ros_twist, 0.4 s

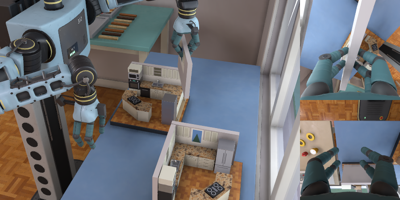R 327 -347 227, 0 0 -100, -2 100 0, 50, tips 19 -33 131, 19 33 131, -19 33 131, -19 -33 131. L 512 76 319, 0 0 -100, -85 -52 0, 10, tips 18 17 130, 19 -9 131, -19 -17 130, -19 9 130. Base. Camera 708 -1006 894, -23 77 -59, 96 29 0

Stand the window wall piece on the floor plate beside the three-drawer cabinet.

right_twist: {linear: {x: 0.000, y: 0.000, z: 0.000}, angular: {x: 0.00, y: 0.00, z: 0.00}}
right_gripper: {position: 0.051}
right_thumb: {thumb_x: 0.000, thumb_y: 0.000, thumb_z: 0.000}
right_index: {index_x: 0.000, index_y: 0.000, index_z: 0.000}
right_middle: {middle_x: 0.000, middle_y: 0.000, middle_z: 0.000}
right_ring: {ring_x: 0.000, ring_y: 0.000, ring_z: 0.000}
left_twist: {linear: {x: 0.017, y: 0.072, z: -0.153}, angular: {x: 0.00, y: 0.00, z: -0.39}}
left_gripper: {position: 0.000}
left_thumb: {thumb_x: 0.000, thumb_y: 0.000, thumb_z: 0.000}
left_index: {index_x: 0.000, index_y: 0.000, index_z: 0.000}
left_middle: {middle_x: 0.000, middle_y: 0.000, middle_z: 0.000}
left_ring: {ring_x: 0.000, ring_y: 0.000, ring_z: 0.000}
cmd_vel: {linear: {x: 0.000, y: 0.000}, angular: {z: 0.000}}
